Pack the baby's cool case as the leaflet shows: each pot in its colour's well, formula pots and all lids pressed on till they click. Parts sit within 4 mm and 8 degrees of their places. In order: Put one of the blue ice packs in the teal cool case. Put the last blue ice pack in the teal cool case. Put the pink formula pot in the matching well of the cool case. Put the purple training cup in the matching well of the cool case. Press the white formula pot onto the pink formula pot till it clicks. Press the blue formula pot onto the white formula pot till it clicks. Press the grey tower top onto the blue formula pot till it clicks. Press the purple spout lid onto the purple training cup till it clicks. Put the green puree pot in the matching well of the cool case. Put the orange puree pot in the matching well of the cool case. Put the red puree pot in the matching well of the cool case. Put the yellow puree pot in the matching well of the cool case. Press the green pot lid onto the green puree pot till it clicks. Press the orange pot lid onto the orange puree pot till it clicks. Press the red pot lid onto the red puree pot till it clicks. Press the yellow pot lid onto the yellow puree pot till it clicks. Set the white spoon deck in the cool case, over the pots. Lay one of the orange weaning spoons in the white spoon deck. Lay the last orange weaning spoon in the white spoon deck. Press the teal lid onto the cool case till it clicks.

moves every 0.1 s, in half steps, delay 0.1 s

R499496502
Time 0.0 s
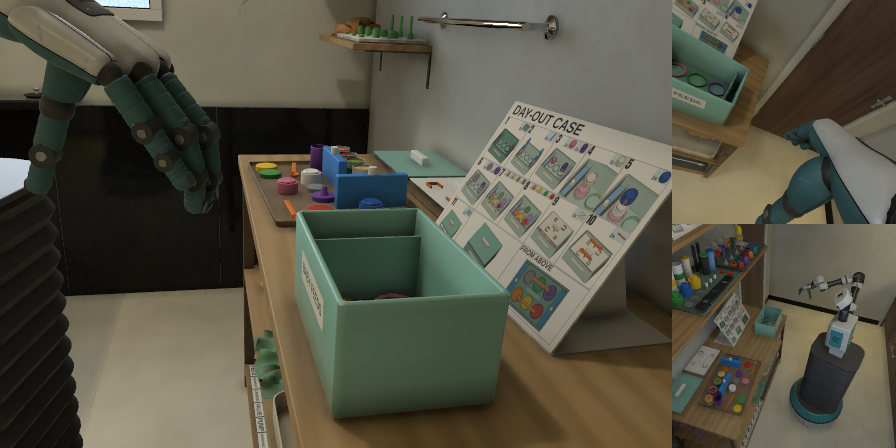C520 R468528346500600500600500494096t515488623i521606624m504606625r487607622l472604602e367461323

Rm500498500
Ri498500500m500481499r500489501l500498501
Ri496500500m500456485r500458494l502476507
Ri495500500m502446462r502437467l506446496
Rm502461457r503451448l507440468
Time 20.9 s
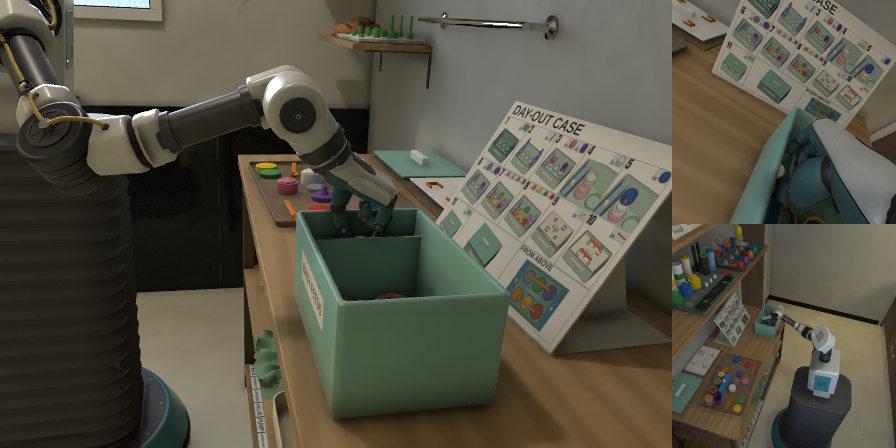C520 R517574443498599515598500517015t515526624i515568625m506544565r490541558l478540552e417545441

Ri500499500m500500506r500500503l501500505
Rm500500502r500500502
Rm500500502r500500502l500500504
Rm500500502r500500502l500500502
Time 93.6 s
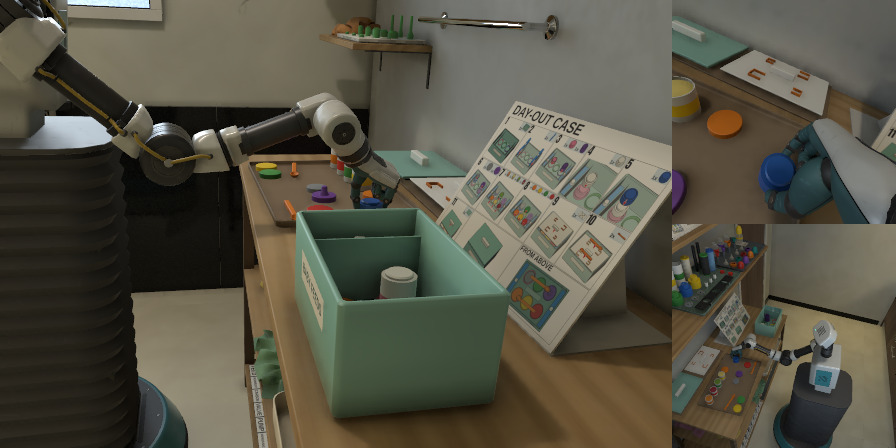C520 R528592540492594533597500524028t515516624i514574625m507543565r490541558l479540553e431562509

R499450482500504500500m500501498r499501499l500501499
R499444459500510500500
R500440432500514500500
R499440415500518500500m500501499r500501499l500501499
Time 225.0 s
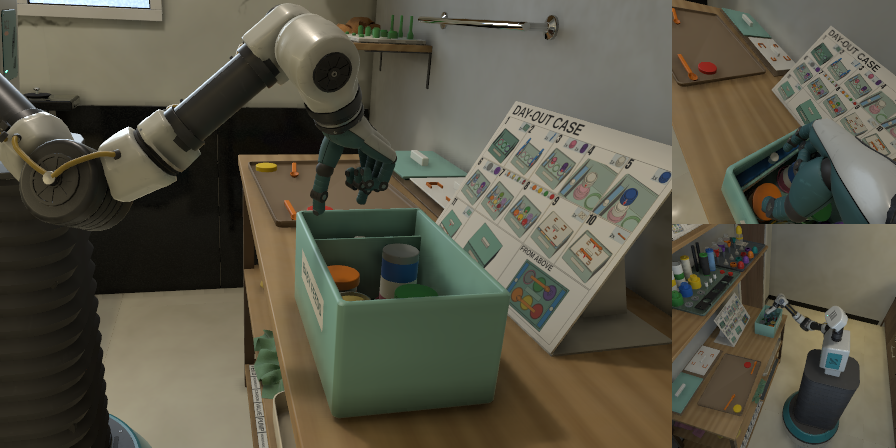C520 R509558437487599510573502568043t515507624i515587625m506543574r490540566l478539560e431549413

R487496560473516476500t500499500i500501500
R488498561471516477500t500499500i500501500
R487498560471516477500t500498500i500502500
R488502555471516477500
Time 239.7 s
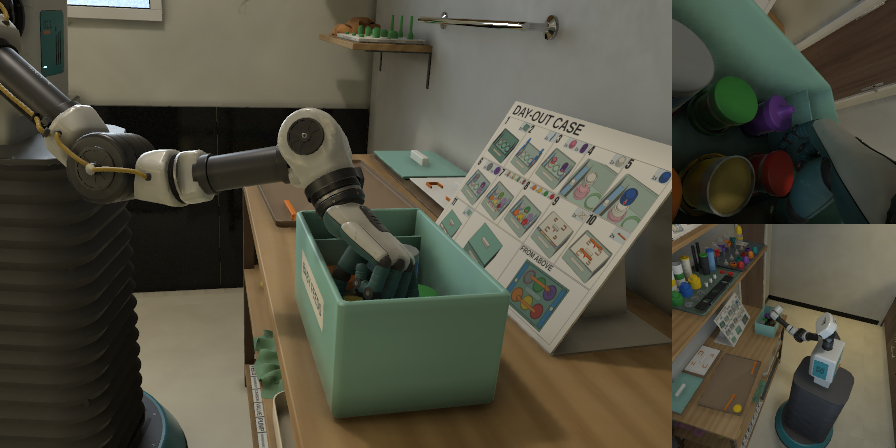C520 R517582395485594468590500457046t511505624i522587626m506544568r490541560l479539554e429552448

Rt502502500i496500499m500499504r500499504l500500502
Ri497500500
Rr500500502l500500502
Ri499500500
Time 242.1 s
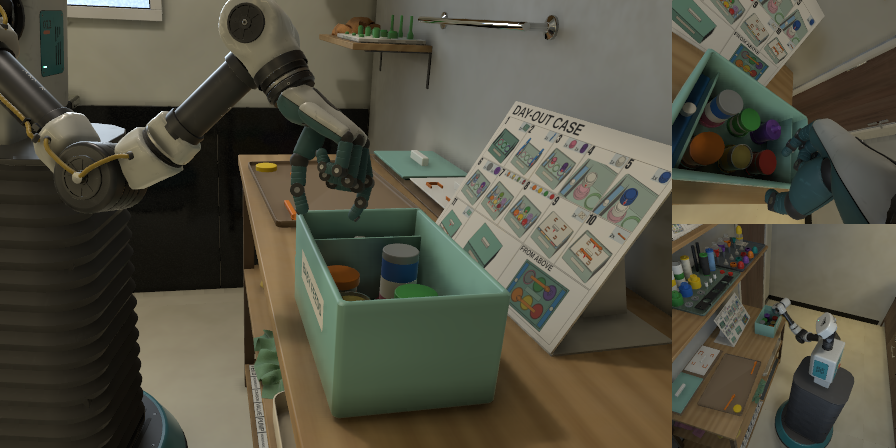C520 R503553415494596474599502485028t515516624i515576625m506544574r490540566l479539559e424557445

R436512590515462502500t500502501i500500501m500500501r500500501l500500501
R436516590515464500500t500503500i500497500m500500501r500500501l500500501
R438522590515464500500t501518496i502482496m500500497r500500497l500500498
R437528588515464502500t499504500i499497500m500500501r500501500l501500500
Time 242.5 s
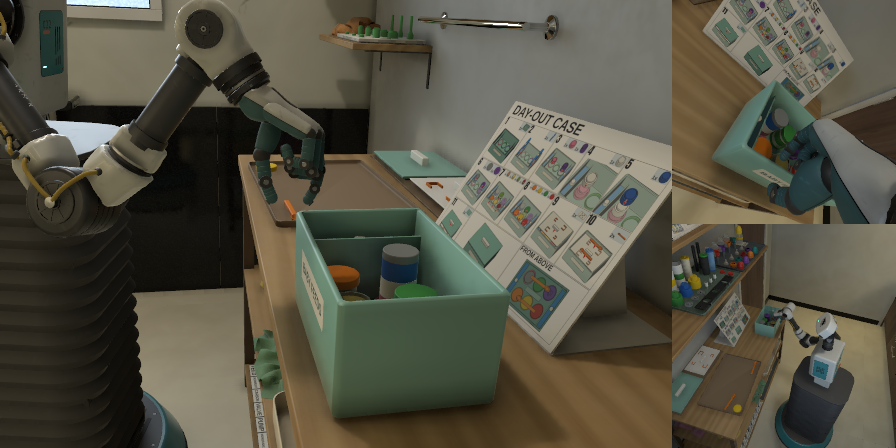C520 R490556433501598482599502512017t515524624i516569625m506544574r490540566l479539559e415566445

R446542575513468503500t500498501i499504501m500500501r500500501l500500501
R458560559511474501500t500504499i500497499m501500500r500501500l501500500
R475582538508484500500t500498501i499502501m500500501r500500501l500500501
R488594518504494501500t501508498i501492498m500500499r500500499l500500499
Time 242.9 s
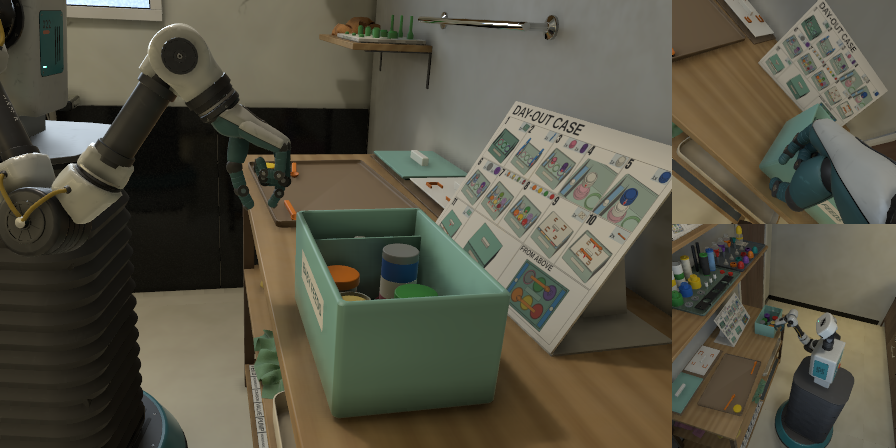C520 R480565448503599490594500534007t515531623i516563624m506543574r490540566l479539559e403574445

R495588505t499497501i499505501m500500501r500500501l500500501
R497566505i499503501
R499534502t499495502
hold
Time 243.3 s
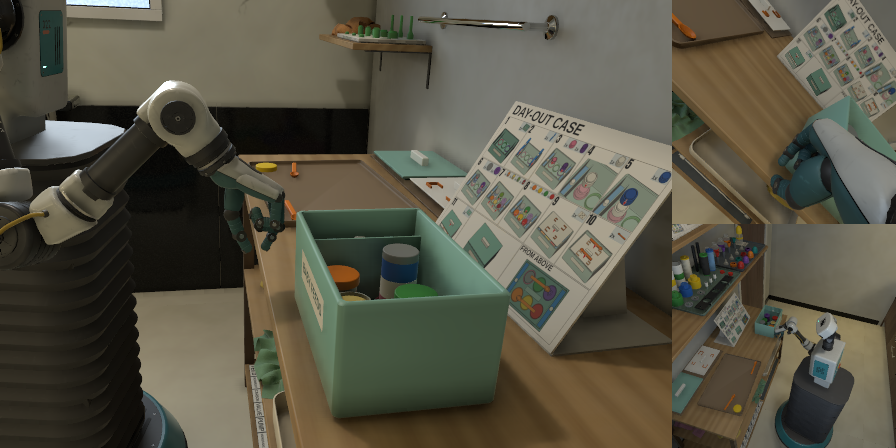C520 R478582451503600492593500537006t515532624i515563625m507543574r490540566l479539560e391580448

Rt500499500
hold
hold
B500504506
B500511516
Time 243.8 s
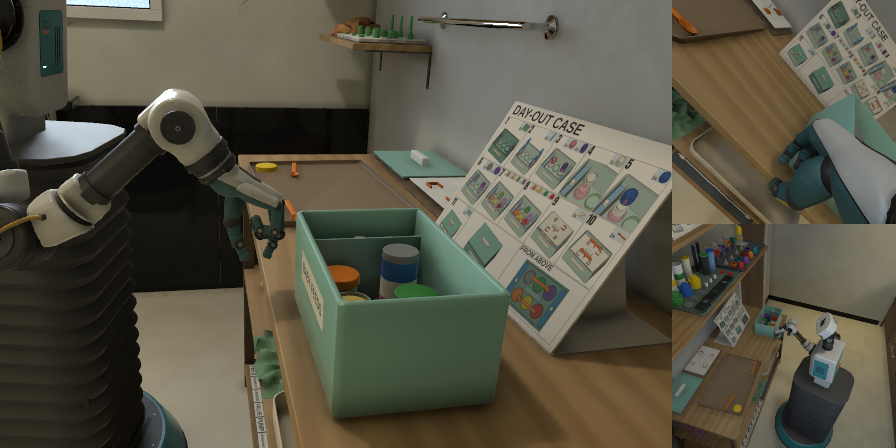C520 R478584451503600492593500537009t515529624i515564625m507543574r490541566l479539560e390580449

B500520528
B499528539
B498535550
B498541559
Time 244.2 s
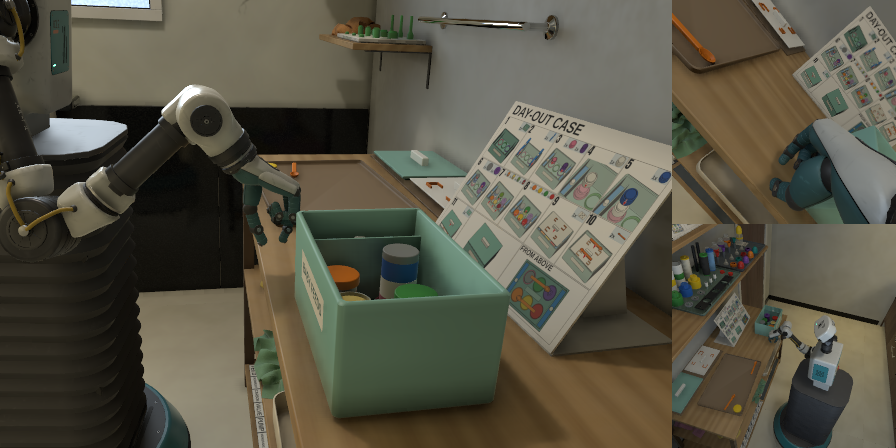C520 R484584471504600493589500545009t515529624i515564625m507543574r490541566l479539560e396580460

B498548568
B497551573
B496555578
B496555579
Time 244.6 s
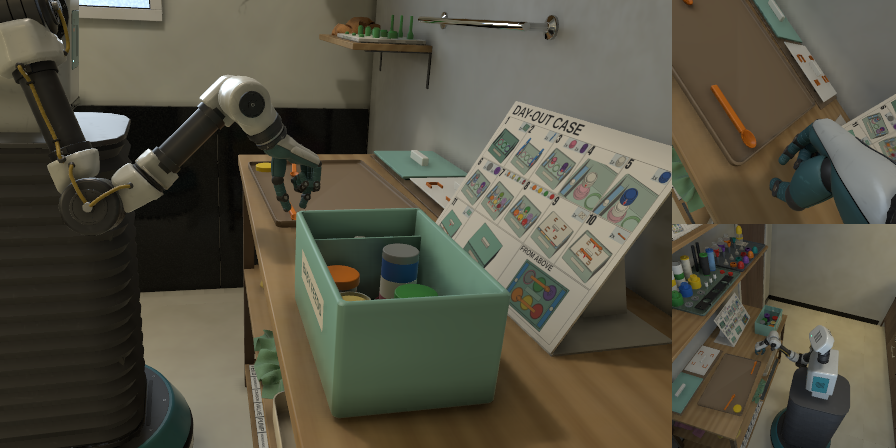C520 R490584518505600493578500562009t515529624i515564625m507543574r490541566l479539560e405580487

B496556580
B496556581
B496553576
B497549571
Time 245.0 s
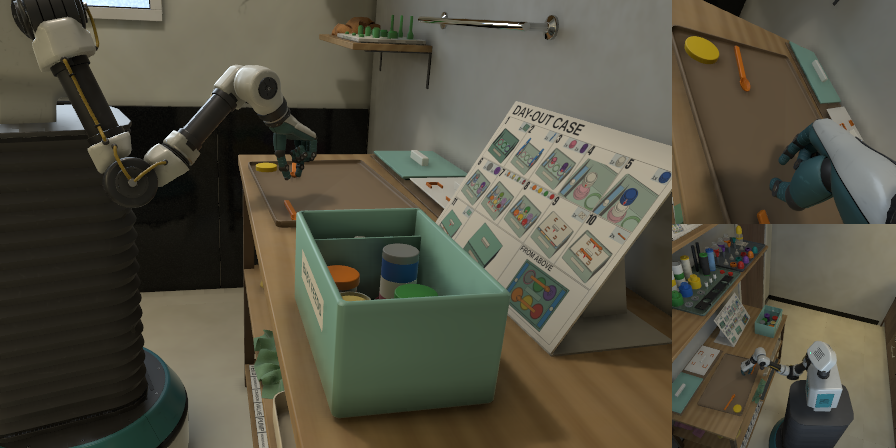C520 R484584572507600495562500579009t515529624i515564625m507543574r490541566l479539560e409580521

B497544564
B498540558
B498533548
B499525536
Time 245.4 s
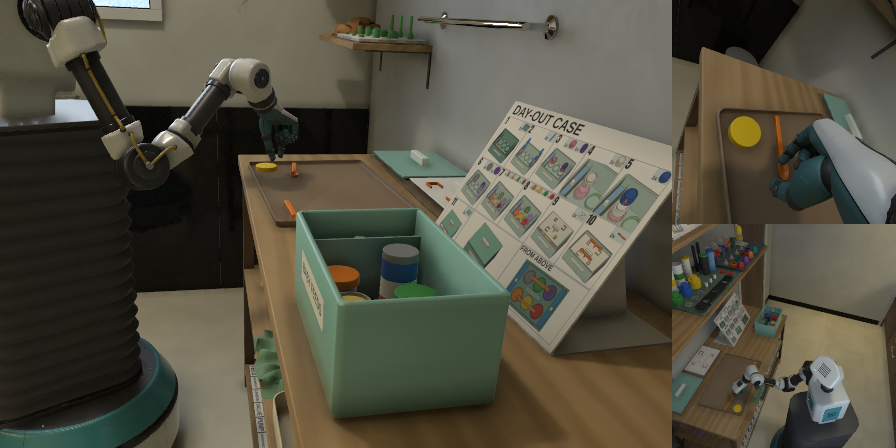C520 R470584612508600496546500589009t515529624i515564625m507543574r490541566l479539560e406580550

B500518525
B500509513
hold
hold
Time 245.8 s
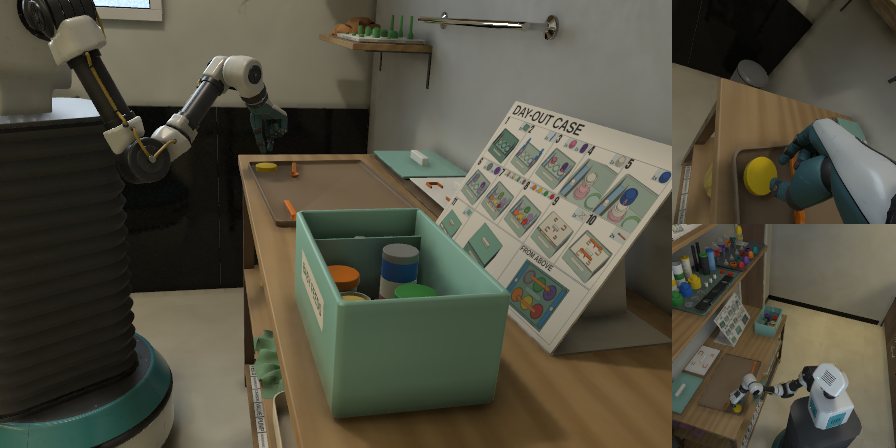C520 R464584626508600496541500591009t515529624i515564625m507543574r490541566l479539560e403580562

hold
hold
hold
hold
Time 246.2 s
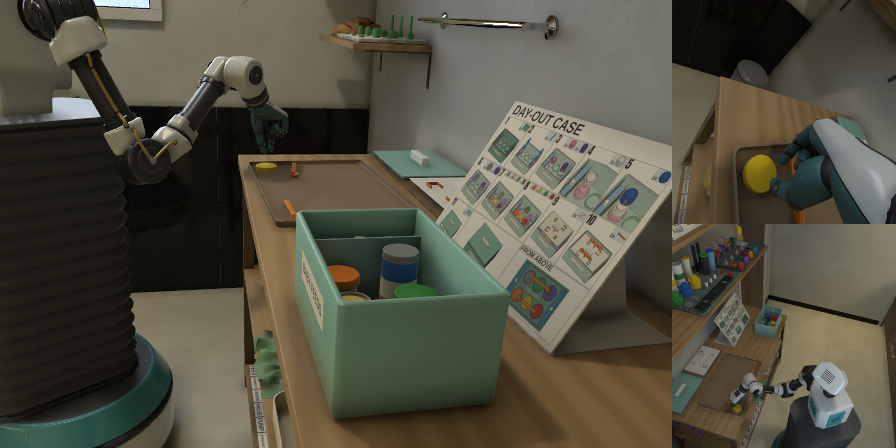C520 R464584625508600497541500591009t515529624i515564625m507543574r490541566l479539560e403580562

hold
hold
R497516503
R497534505
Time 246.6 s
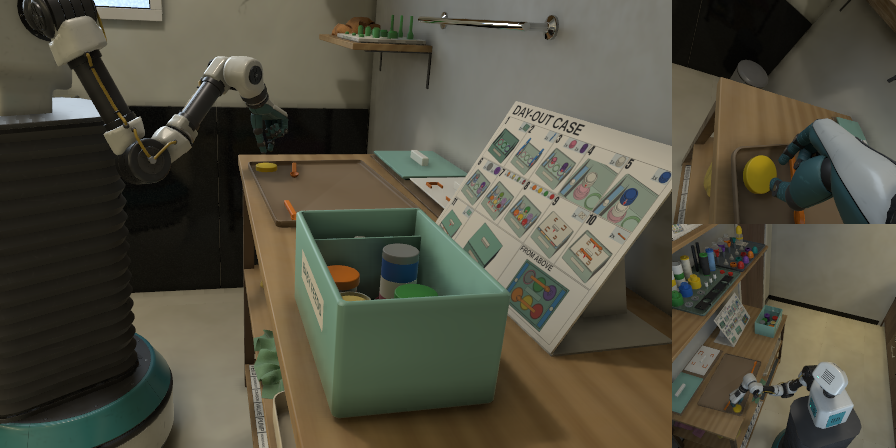C520 R464584625508600497541500591009t515529624i515564625m507543574r490541566l479539560e403580562

R495536504500498500500
R496524501499498498500
R499516498
R503512495
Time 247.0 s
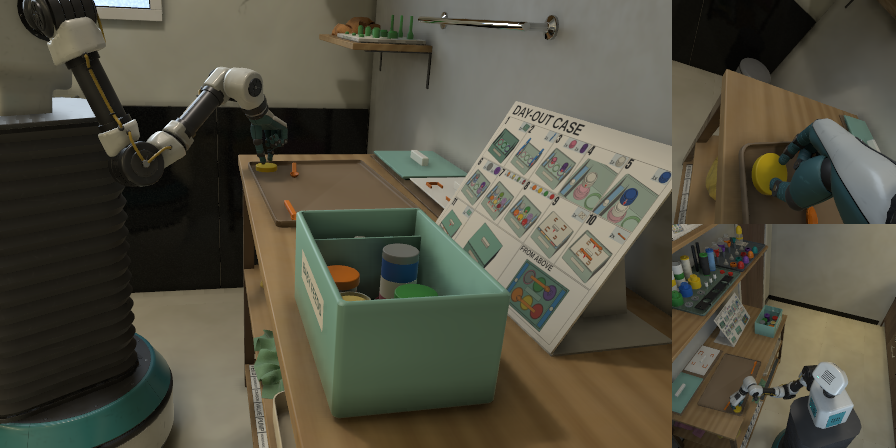C520 R464591625508600496540500592009t515529624i515564625m507543574r490541566l479539560e399582561

R506506490
R508500485t500498500i500503500
R506492486t500497500i500504500
R504482493t500492500i500508500
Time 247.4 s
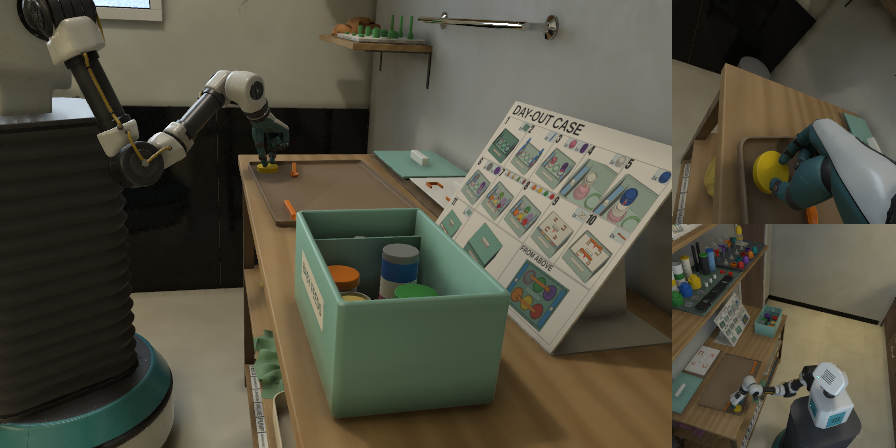C520 R466592623508600497540500592010t515529624i515565625m507543574r490541566l479539560e400581558

R499468498t501483500i500518500
R498462501t501478500i500521500
R496472501t500484500
hold
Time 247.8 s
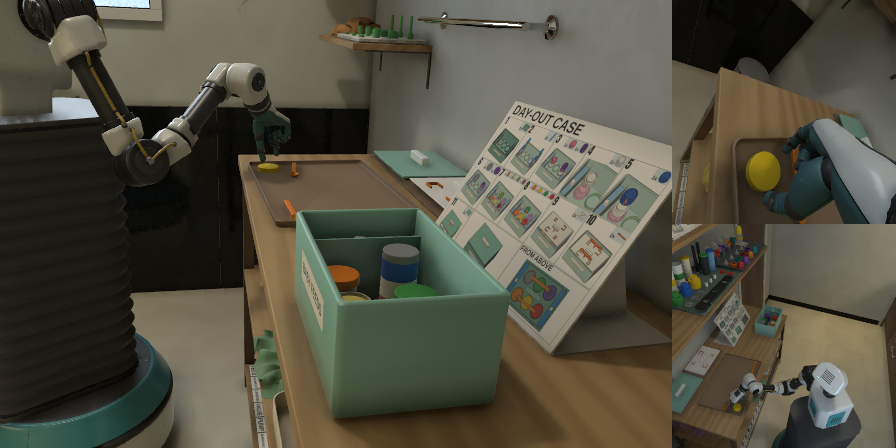C520 R466587623508600496540500592040t515509624i515586625m507543574r490541566l479539560e403580557

hold
Rt500499500
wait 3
R499498502
hold
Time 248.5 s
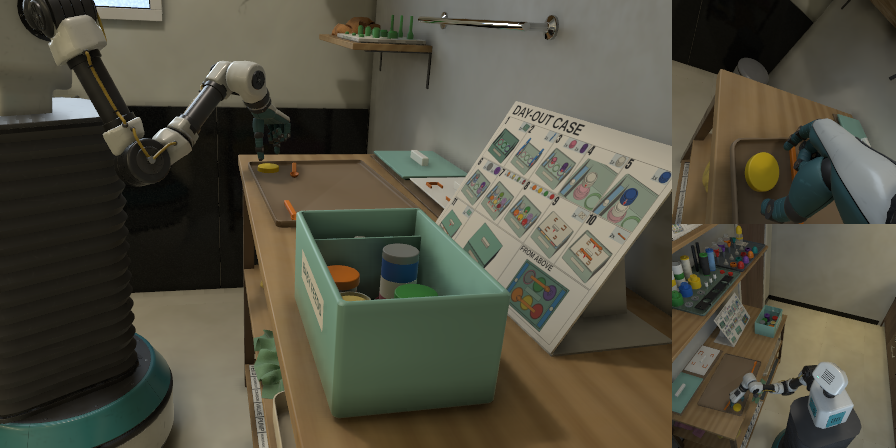C520 R466586623508600496540500592047t515504624i515589625m507543574r490541566l479539560e404579557

hold
hold
R493518504
R492538508
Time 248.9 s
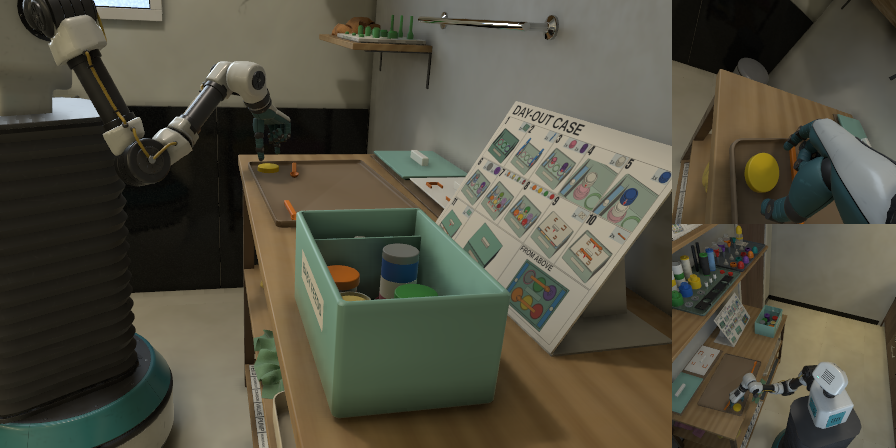C520 R466587623508600496540500592047t515504624i515589625m507543574r490541566l479539560e404580558

R493544506
R497530503
R498514501
R496502501
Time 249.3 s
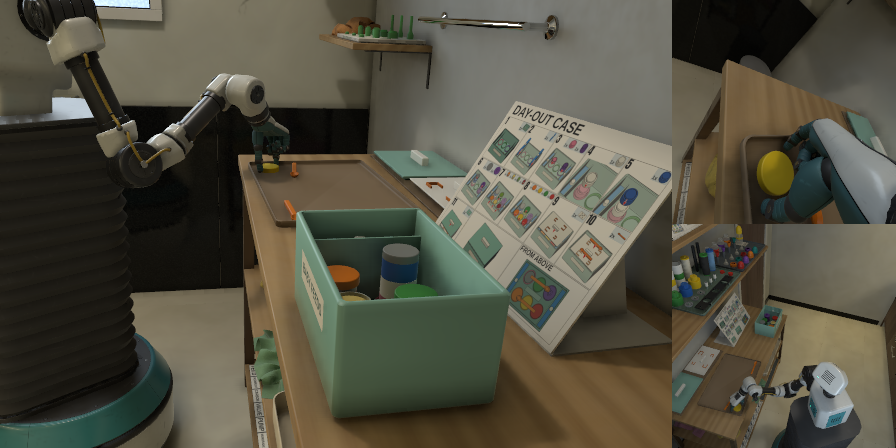C520 R466595624508600496540500592047t515504624i515589625m507543574r490541566l479539560e399582559

hold
Rt500506500i500493500
Rt500512500i500487500
Rt500512500i500488500
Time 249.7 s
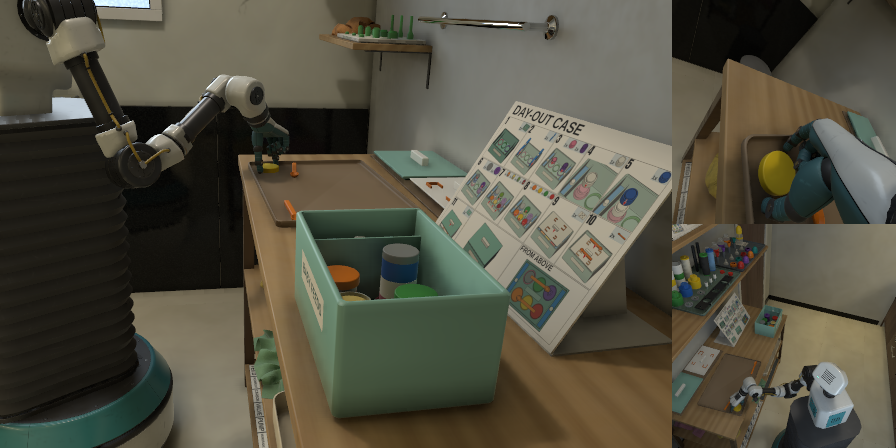C520 R465595624508600496540500592041t515507624i515585625m507543574r490541566l479539560e398582559

Rt500511500
Rt500501500i500496500
Rt501507499i501489499m500500498r500500498l500500498
Rt501514498i502483497m500500497r500500497
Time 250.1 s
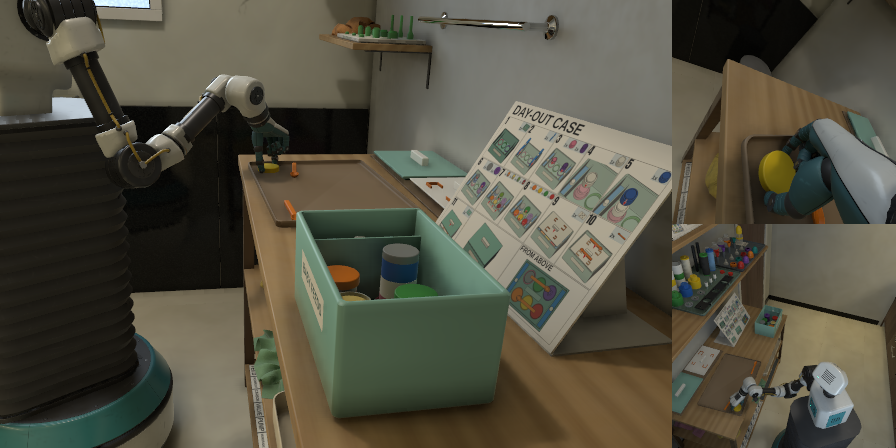C520 R465595624508600496540500592034t515512625i515580626m507543574r490541566l479539560e399582559

Rt501517498i502483497m500500497l501500497
Rt501519497i502482497m500500497r500500497
Rm500500497r500500497l501501498
Rm500500497r500500497l500500498
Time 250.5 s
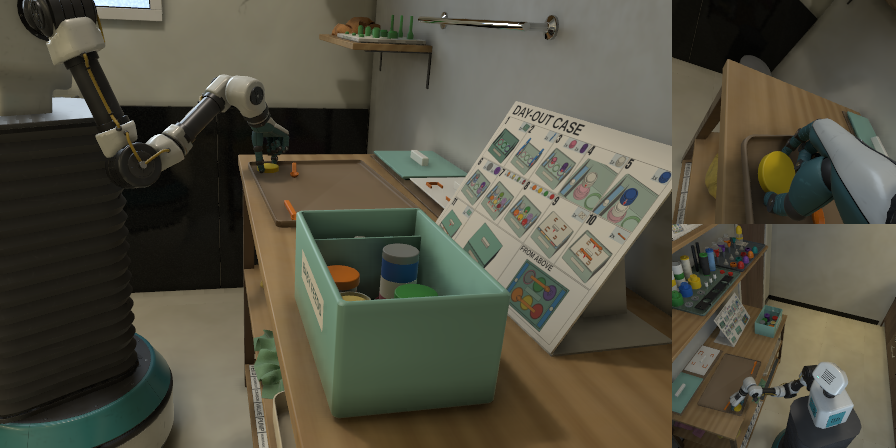C520 R465595624508600496540500592033t515513624i516578625m507544570r490540562l479539557e399582559

Rm500500497r500500497l500500498
hold
R498496501m500500497r500501497l500501498
R500482500
R501468498500502500500i501482497m500500497l500501498
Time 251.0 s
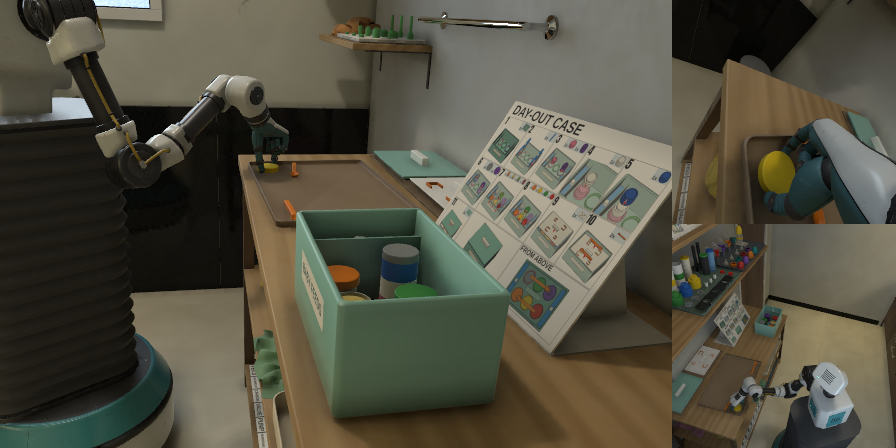C520 R465595624508600496540500592033t515513624i516578625m507544566r490541559l479540554e399582559

R513460486500506500500m500501498r499501498l500501498
R527460470500514500500
R548462449500524500500
R564464432500532500500
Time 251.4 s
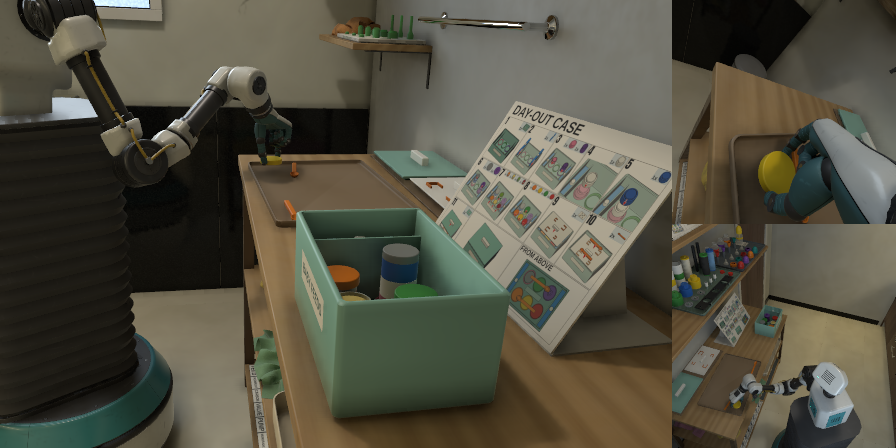C520 R469589621508600496544500590033t515513624i515578625m507544563r490542556l478542551e404579555

R572466424500534500500
R572466424500534500500
R572466424499536498500
R573466426499536498500
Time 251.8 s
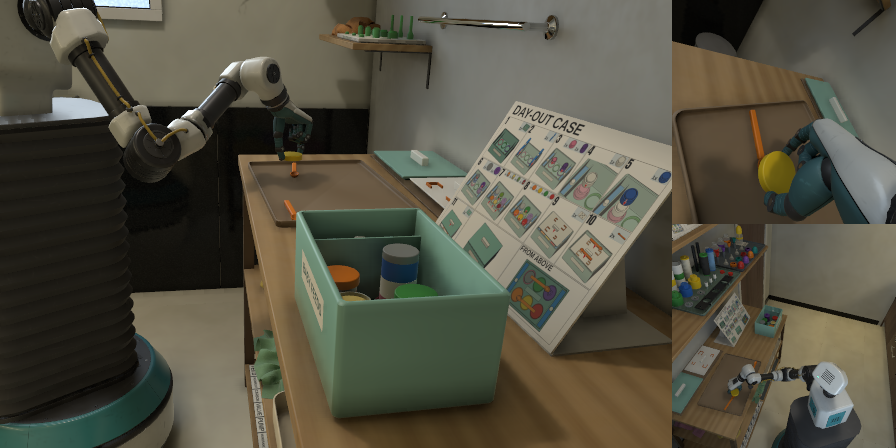C520 R483582606506600494564500577033t515513624i515578625m507545563r490542556l478542551e416568537

R573466426499536498500
R572466424500536500500
R572466424500534500500
R574464423499534498500
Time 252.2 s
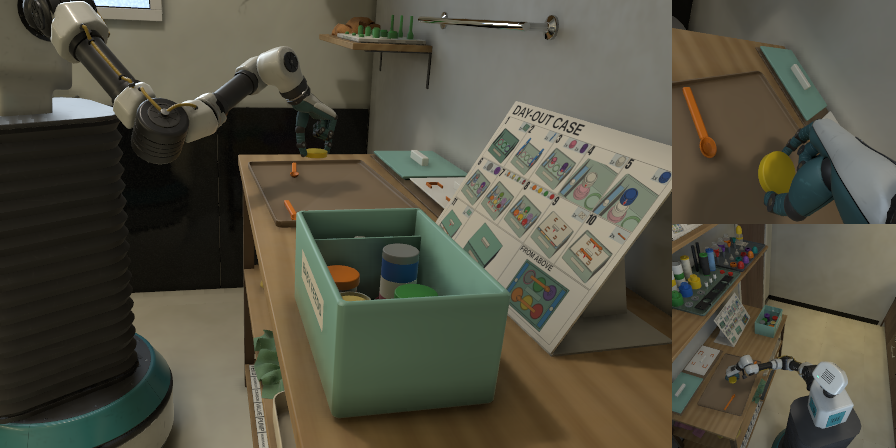C520 R499576590505600493582500557033t515513624i515578625m507545563r490542556l478542551e424553524

R573466426499536498500
R572466424499536498500
R574466423499536498500
R572464424499536498500
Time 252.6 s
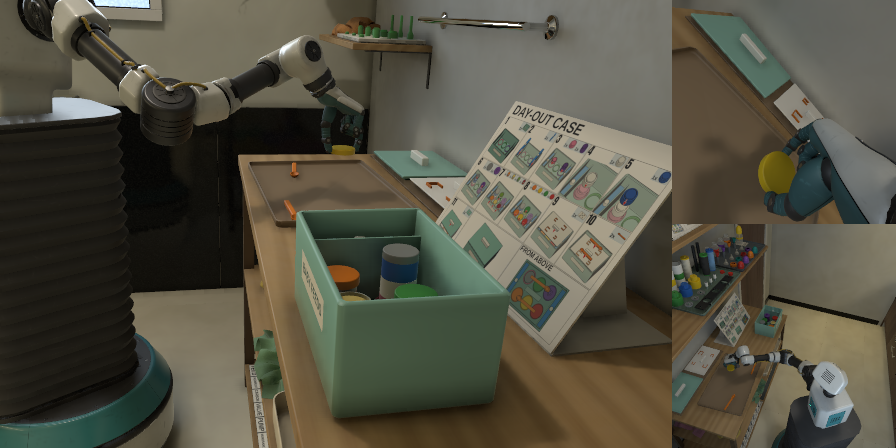C520 R515569574503600492594500535033t515513624i515578625m507545563r490542556l478542551e429544521

R572466424499536498500
R572468424499534498500
R571468426498534499500
R568468429498534501500
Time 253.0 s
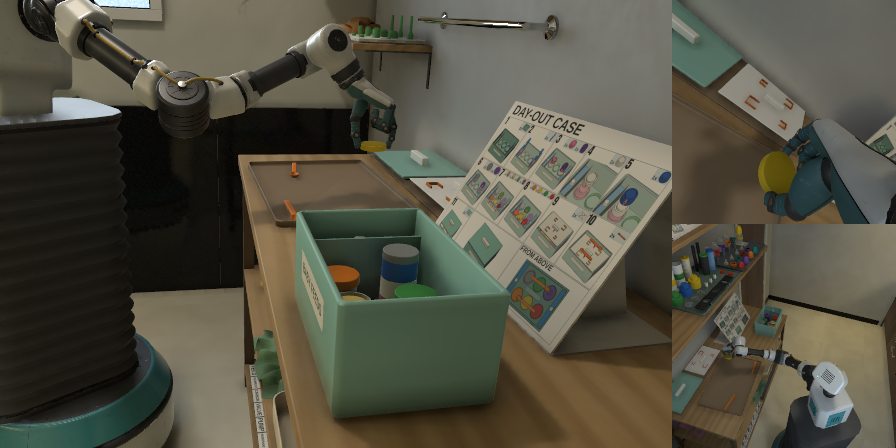C520 R531563557501600492600500510033t515513624i515578625m507545563r490542556l478542551e435542530

R555474443498528499500
R539480460498520499500
R519486478
hold
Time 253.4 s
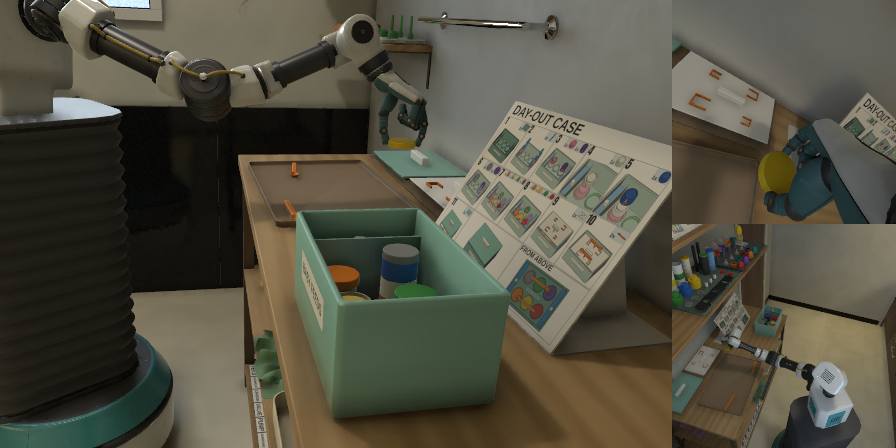C520 R543558545499600492599501489033t515513624i515578625m507545563r490542556l478542551e443536544

R496496501
hold
hold
hold
